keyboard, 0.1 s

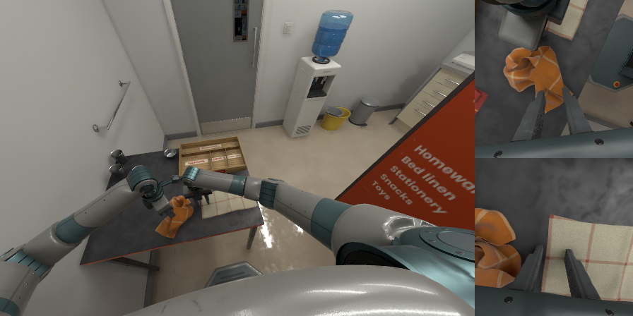R -183 818 362, 2 100 0, 98 -2 20, 40. L -294 686 260, 0 100 0, 66 0 -75, 31. Base. Head -12 50. Camera 1633, 0 77 64, 100 0 0

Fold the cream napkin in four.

R> f1
